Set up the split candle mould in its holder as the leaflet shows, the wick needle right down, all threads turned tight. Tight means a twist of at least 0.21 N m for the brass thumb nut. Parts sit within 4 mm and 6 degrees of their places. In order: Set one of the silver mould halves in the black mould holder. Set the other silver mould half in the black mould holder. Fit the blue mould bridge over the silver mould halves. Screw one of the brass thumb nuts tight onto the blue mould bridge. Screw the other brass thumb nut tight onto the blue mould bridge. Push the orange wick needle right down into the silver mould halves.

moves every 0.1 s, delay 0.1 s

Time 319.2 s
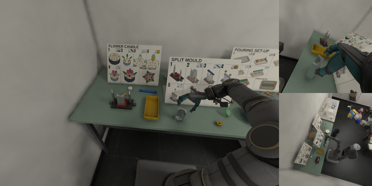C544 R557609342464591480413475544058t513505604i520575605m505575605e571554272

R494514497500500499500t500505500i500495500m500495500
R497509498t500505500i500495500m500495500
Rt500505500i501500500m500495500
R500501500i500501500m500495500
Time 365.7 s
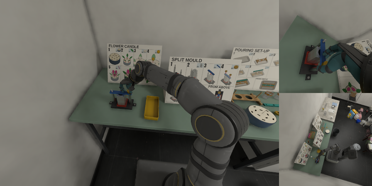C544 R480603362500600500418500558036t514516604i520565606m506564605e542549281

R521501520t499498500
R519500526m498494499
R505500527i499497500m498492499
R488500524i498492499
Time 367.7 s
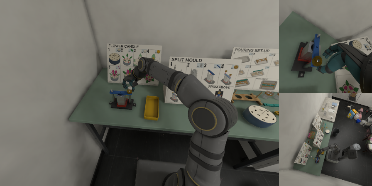C544 R479603371501600500418500558039t509512604i520564605m506564605e542553290

R497499474i500501500
R514499477t506507500
R525500491t502503500
R524500507t500501500
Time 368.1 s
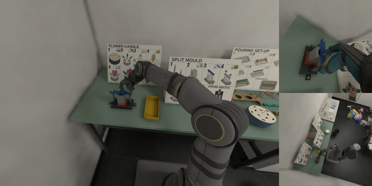C544 R479603362500600500418500558038t513514604i520565605m505565605e542549282

R521501520
R519500526m499494499
R506500527i499498500m499492499
R489500524t500499500i498493500
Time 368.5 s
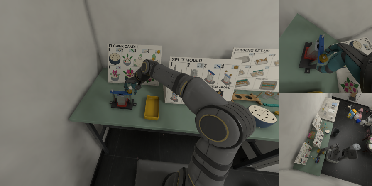C544 R485603367500600500418500557042t513515604i522571605m506567605e545550285

R477501509m500499500
R477500493i500499500m500501500
R481500481
R485499475
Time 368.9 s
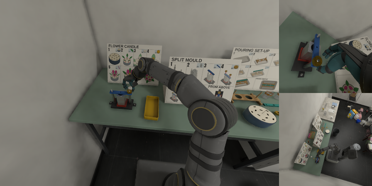C544 R479603371501600500418500558039t509512604i520564605m505564605e542553290

R497499473t506504500
R514499476t506507500
R525500492
R524500508t500501500
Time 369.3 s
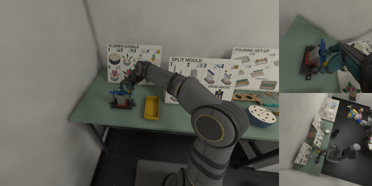C544 R479603362500600500418500558038t513514604i520564605m505564605e542549282

R521500520
R519500525m499494500
R506500527m499492499
R489500525i498493499
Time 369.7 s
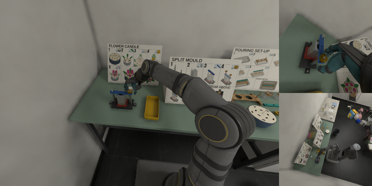C544 R485603368500600500418500557041t513514604i521570606m506566605e545551287

R477501510m500499500
R477500493i500499500m500501500
R481500480
R485499475
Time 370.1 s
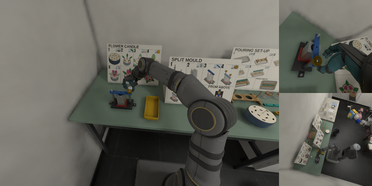C544 R480603371501600500418501558038t511513604i520564605m505564605e542553291

R497499473t507503500
R513499476t508507500
R525500491t503503500
R523500507t500501500
